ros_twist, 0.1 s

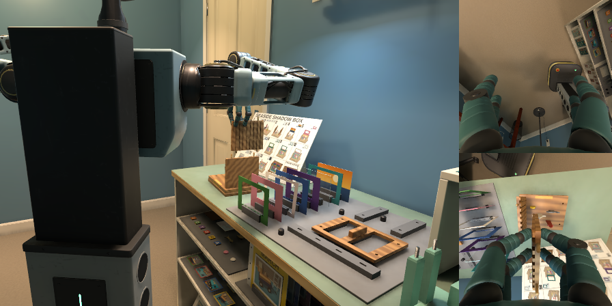R 460 -274 1079, -1 -1 -100, 88 48 -1, 8, tips 19 -11 130, 19 13 130, -19 12 131, -19 -12 130. L 385 421 1132, 0 0 -100, 0 -100 0, 112, tips 19 66 131, 19 -66 131, -19 -66 131, -19 66 131. Base. Camera -639 -319 1203, 97 7 -21, 7 -100 2

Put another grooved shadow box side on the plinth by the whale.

right_twist: {linear: {x: 0.139, y: 0.158, z: -0.100}, angular: {x: -0.02, y: 0.03, z: -0.11}}
right_gripper: {position: 0.000}
right_thumb: {thumb_x: 0.000, thumb_y: 0.000, thumb_z: 0.000}
right_index: {index_x: 0.000, index_y: 0.000, index_z: 0.000}
right_middle: {middle_x: 0.000, middle_y: 0.000, middle_z: 0.000}
right_ring: {ring_x: 0.000, ring_y: 0.000, ring_z: 0.000}
left_twist: {linear: {x: 0.000, y: 0.000, z: 0.000}, angular: {x: 0.00, y: 0.00, z: 0.00}}
left_gripper: {position: 0.112}
left_thumb: {thumb_x: 0.000, thumb_y: 0.000, thumb_z: 0.000}
left_index: {index_x: 0.000, index_y: 0.000, index_z: 0.000}
left_middle: {middle_x: 0.000, middle_y: 0.000, middle_z: 0.000}
left_ring: {ring_x: 0.000, ring_y: 0.000, ring_z: 0.000}
cmd_vel: {linear: {x: 0.000, y: 0.000}, angular: {z: 0.00}}
